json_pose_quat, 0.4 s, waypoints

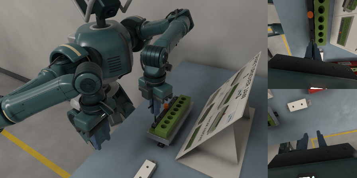R 311 -364 154, 0 0 -100, 1 -100 0, 30. L 370 -155 136, -1 2 -100, 96 -29 -1, 5. Base. Camera 629 -627 586, -49 68 -55, 83 55 -6
{"right": {"position": [0.311, -0.364, 0.154], "rotation": [0.002, 1.000, 0.004, -0.001], "gripper": 0.030}, "left": {"position": [0.370, -0.155, 0.136], "rotation": [0.010, -0.802, -0.597, -0.003], "gripper": 0.005}, "base": [0.000, 0.000, 0.000]}

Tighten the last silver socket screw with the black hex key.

{"right": {"position": [0.311, -0.365, 0.153]}, "left": {"position": [0.370, -0.155, 0.155], "rotation": [0.009, -0.752, -0.659, -0.006], "gripper": 0.000}}
